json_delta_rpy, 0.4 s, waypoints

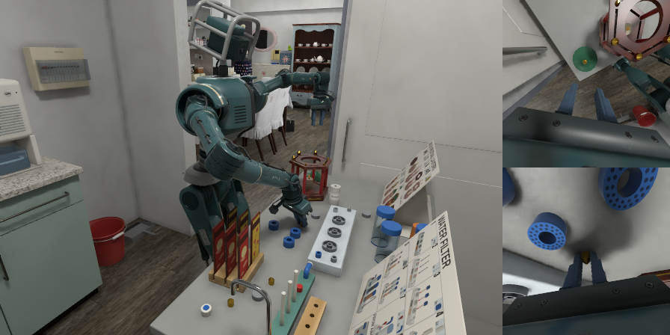R 416 -133 838, 22 35 -91, -85 53 -1, 16. L 360 341 1112, 0 0 -100, -76 -65 0, 33. Base. Camera 592 -1092 1436, -35 86 -37, 93 38 1

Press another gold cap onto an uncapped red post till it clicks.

{"right": {"position": {"x": 0.3, "y": 2.2, "z": 22.0}, "rotation": {"roll": 0.0, "pitch": 0.0, "yaw": -0.1}, "grip": 0.00}, "base": {"forward": -0.1, "left": 0.1, "turn_left": 0.0}}
